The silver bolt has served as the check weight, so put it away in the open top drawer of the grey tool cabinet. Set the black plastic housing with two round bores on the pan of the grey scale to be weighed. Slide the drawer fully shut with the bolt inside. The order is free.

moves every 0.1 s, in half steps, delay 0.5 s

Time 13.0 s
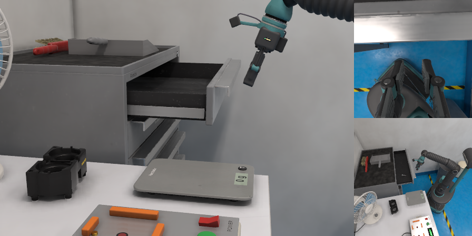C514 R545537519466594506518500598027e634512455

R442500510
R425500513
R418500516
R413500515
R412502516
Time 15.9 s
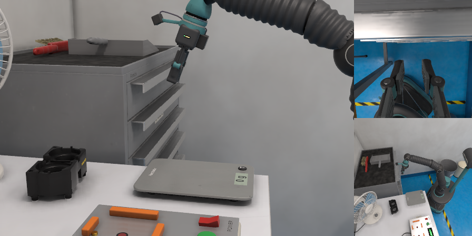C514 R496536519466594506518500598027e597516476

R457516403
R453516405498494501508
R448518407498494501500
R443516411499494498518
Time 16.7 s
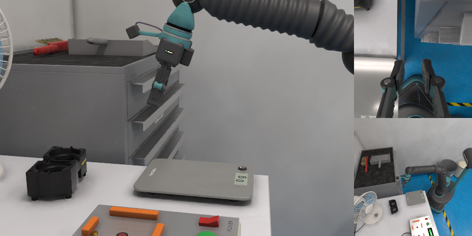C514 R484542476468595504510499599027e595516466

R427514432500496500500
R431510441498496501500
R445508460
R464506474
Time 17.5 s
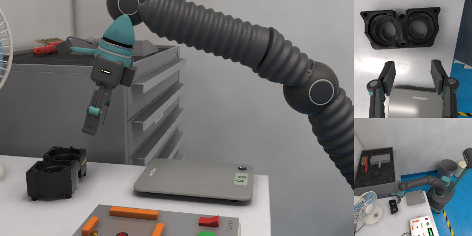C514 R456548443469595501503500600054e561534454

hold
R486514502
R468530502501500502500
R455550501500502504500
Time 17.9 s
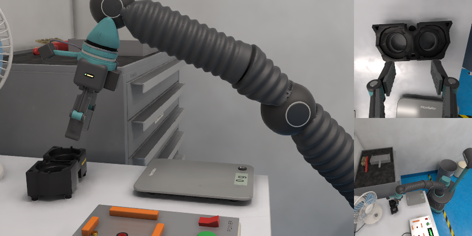C514 R452549440469595501503500600054e552542452

R455556501
R468560502500502500500
R486560502500502496500
R498542501
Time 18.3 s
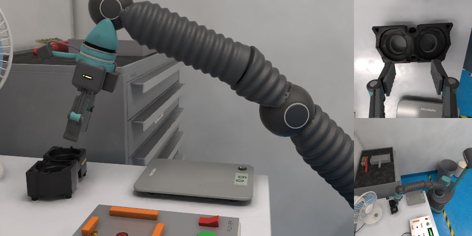C514 R449551440469595501503500600054e551543452

R500534500
R500518500
hold
hold
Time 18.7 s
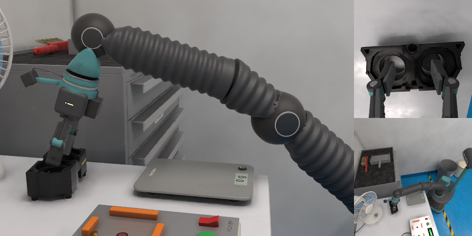C514 R442563440468595501504500600054e548546452

R502500499500500500460
R502500499500500500460
R500500500500500500460
hold
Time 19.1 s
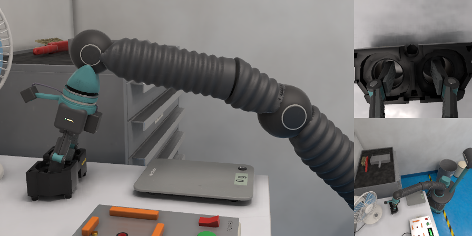C514 R442569440469595501505500600054e551543452

R500500500500500500460
hold
R500498500
R502482499
R506464500
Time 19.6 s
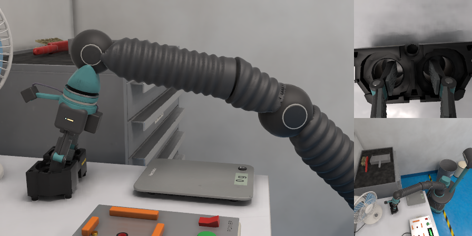C514 R442569440469595501505500600042e551543452

R518448501
R529442503
R529450503
R522466500
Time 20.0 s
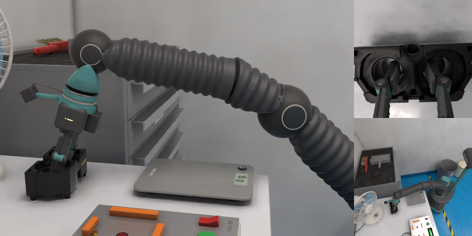C514 R442568440469595501505500600040e551543452

R511486500
hold
hold
hold
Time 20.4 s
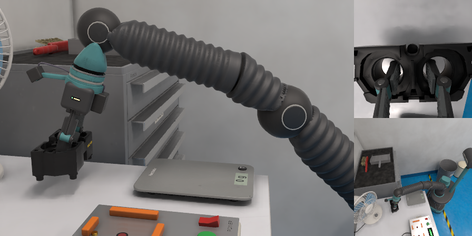C514 R446558441469595501505500600039e551543452

R520498501
R544496502
R573490505499500498500
R589494507
R602492507
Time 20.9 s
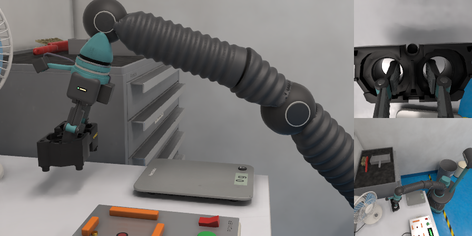C514 R448555441469595501505500600039e552542452

R605492505501500497500
R606494507500500496500
R606494507
R606494507500500496500
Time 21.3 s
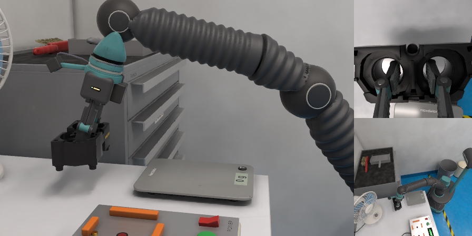C514 R456555441469595501505500600039e564531454

R602498507
R585514507
R564528504
R536536503
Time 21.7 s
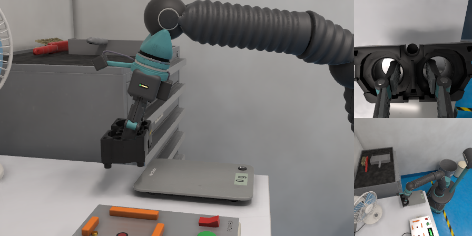C514 R478554443470595501505500600039e588518457

R515534500499500498500
R504530500
R500524500500500500515
R500514500
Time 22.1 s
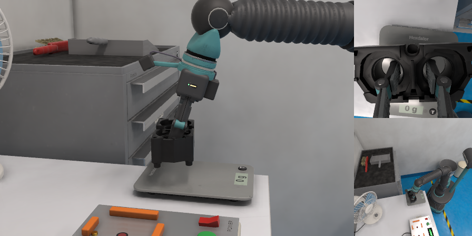C514 R499555444471596501505500600039e609512460

hold
hold
hold
hold
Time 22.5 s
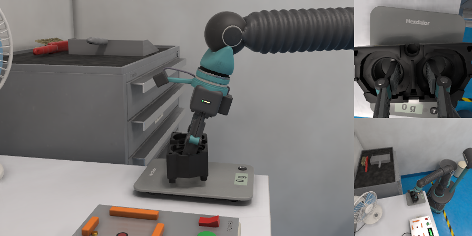C514 R504562444472596501505500600039e615512461

hold
hold
R500482500
R500462500
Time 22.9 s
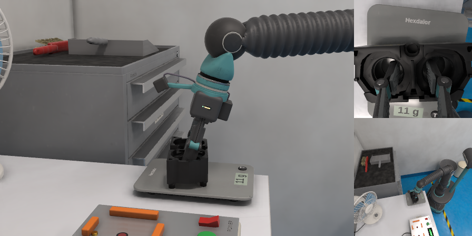C514 R504564444472596501505500600045e615512461

R503440501
R507424501
R519414503
R530416505
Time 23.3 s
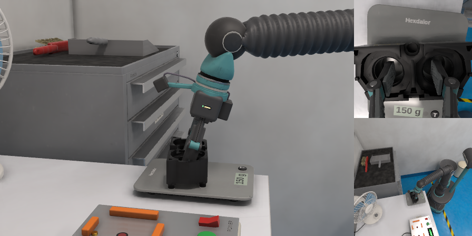C514 R504564444472596501505500600055e615512461

R536422505
R535432506
R526452505
R516470502
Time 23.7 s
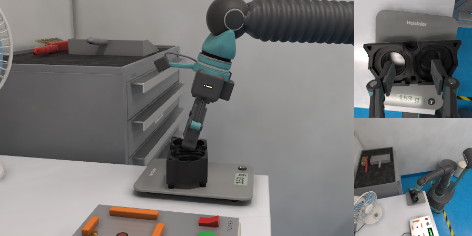C514 R505552444472596501505500600055e614512461

R509486501
hold
R500500500
hold
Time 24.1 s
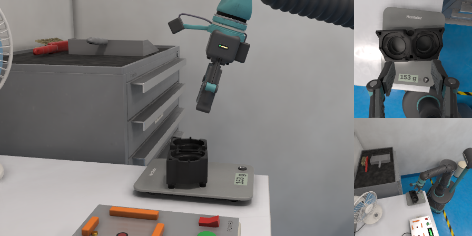C514 R512535445472596501505500600055e617511461

hold
hold
hold
hold
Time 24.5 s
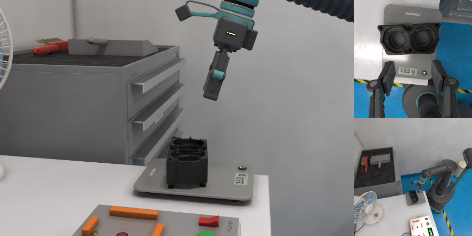C514 R514531446472596501505500600055e618511461

hold
hold
hold
hold
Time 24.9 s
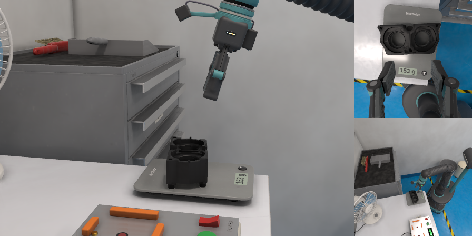C514 R514531446472596501505500600055e618511461

hold
hold
hold
hold
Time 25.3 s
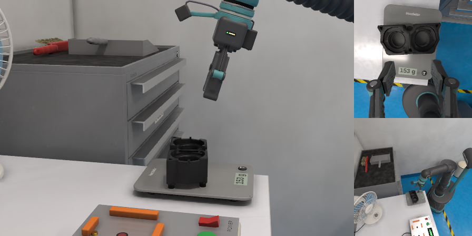C514 R514531446472596501505500600055e618511461

done
